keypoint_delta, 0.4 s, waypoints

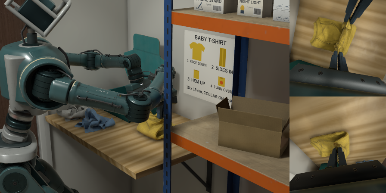R 60 647 1709, -9 95 29, -79 11 -60, 6. L -7 644 1797, 25 96 -11, -74 12 -66, 4. Base. Camera 754, 0 31 95, 100 1 0

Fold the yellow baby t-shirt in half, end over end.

R537514528499500499506500504 L540513533497500498491502492 B500500500
